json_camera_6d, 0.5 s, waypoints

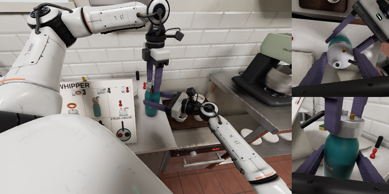R 25 3 521, -81 -20 55, 56 -54 63, 78. L 32 -54 464, 0 75 66, 36 62 -70, 67. Base. Head 43 41. Camera 1367, 0 -75 -66
{"right": {"position": [0.025, 0.003, 0.521], "rotation": [-0.168, -0.815, -0.555, 0.558, -0.543, 0.628], "gripper": 0.078}, "left": {"position": [0.032, -0.054, 0.464], "rotation": [0.935, -0.231, 0.270, 0.355, 0.616, -0.703], "gripper": 0.067}, "base": [0.000, 0.000, 0.000], "head": [0.746, 0.723]}

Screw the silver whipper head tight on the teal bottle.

{"right": {"position": [0.024, 0.003, 0.521], "rotation": [-0.171, -0.814, -0.555, 0.557, -0.544, 0.628], "gripper": 0.067}, "left": {"position": [0.032, -0.053, 0.464], "rotation": [0.744, 0.442, -0.501, -0.668, 0.491, -0.559], "gripper": 0.058}, "base": [0.000, 0.000, 0.000], "head": [0.745, 0.723]}
